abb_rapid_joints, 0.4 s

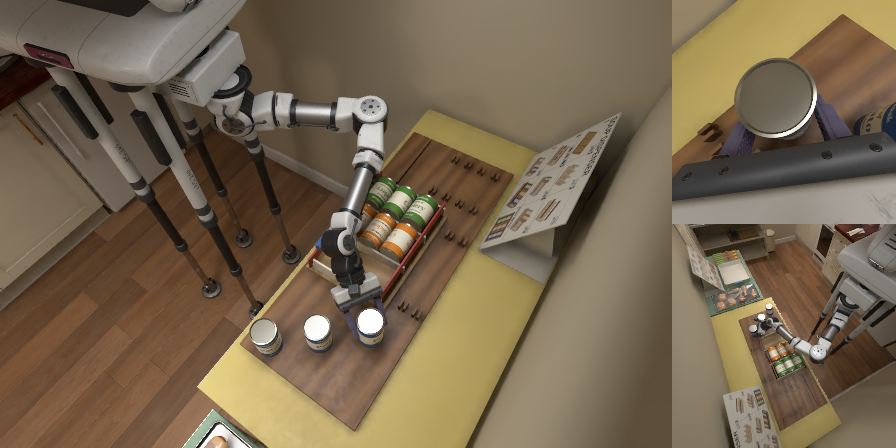R joints -25 89 100 109 133 52 -61, 766 -336 79, 53 -46 -71, -65 -76 0, 65. Torso joints 677. Base. Camera 905 -682 1093, -28 48 -83, 91 42 -6
MoveAbsJ [-24.5,89.3,99.9,109.4,132.7,52.3,-60.7], vmax, fine, tool0;
g_MoveTo 64.8;
Set_torso [677.5];
Set_base [0.0,0.0,0.0];

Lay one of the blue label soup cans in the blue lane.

MoveAbsJ [-24.0,97.6,95.2,108.9,117.3,56.1,-51.7], vmax, fine, tool0;
g_MoveTo 55.1;
Set_torso [678.7];
